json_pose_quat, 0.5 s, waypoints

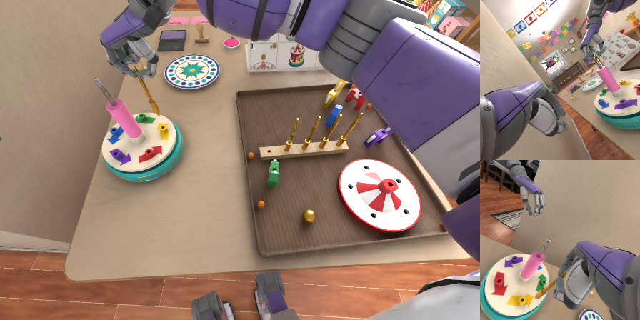R 596 73 932, 4 9 -100, 43 90 9, 0, tips 17 35 106, 19 53 108, 6 44 64, -10 42 57. L 518 362 909, 43 -24 -87, -76 42 -50, 10, tips 15 -34 125, 21 -60 126, 4 -59 125, -12 -60 122. Base. Head -18 59. Camera 174 -21 1205, 48 -16 -86, -31 -95 0
{"right": {"position": [0.596, 0.073, 0.932], "rotation": [0.008, 0.219, 0.975, 0.046], "gripper": 0.000, "thumb": [0.017, 0.035, 0.106], "index": [0.019, 0.053, 0.108], "middle": [0.006, 0.044, 0.064], "ring": [-0.010, 0.042, 0.057]}, "left": {"position": [0.518, 0.362, 0.909], "rotation": [0.130, -0.488, 0.834, -0.222], "gripper": 0.010, "thumb": [0.015, -0.034, 0.125], "index": [0.021, -0.060, 0.126], "middle": [0.004, -0.059, 0.125], "ring": [-0.012, -0.060, 0.122]}, "base": [0.000, 0.000, 0.000], "head": [-0.318, 1.036]}

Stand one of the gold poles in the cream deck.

{"right": {"position": [0.626, 0.121, 0.924], "rotation": [0.011, 0.206, 0.977, 0.047], "thumb": [0.019, 0.038, 0.104], "index": [0.020, 0.049, 0.105], "ring": [-0.010, 0.041, 0.057]}, "left": {"position": [0.519, 0.362, 0.909], "thumb": [0.015, -0.034, 0.124], "middle": [0.004, -0.060, 0.125], "ring": [-0.012, -0.061, 0.122]}}
